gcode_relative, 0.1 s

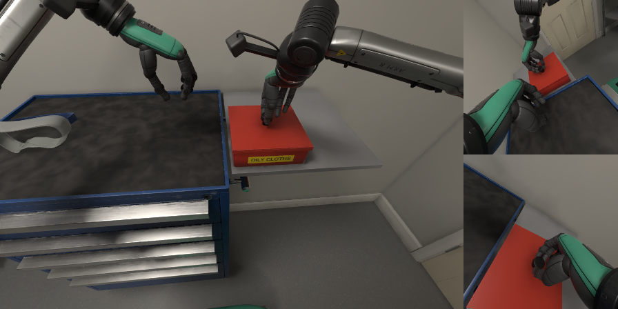R 513 -135 1050, -1 6 -100, 98 -18 -2, 20, tips 15 30 124, 22 65 125, 4 64 124, -12 60 121, -28 61 109. L 517 76 1112, 1 -4 -100, -8 100 -4, 21, tips 15 -29 124, 21 -65 125, 4 -65 125, -13 -65 121, -28 -67 109. Base. Head -6 39. Camera 132 -8 1307, 70 -7 -71, -10 -100 1

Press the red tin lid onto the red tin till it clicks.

T1 G91 G1 X0.0 Y0.5 Z1.4 A0.0 B0.0 C0.0 S4.8
T2 G91 G1 X0.0 Y0.0 Z0.0 A0.0 B0.0 C0.0 S21.7
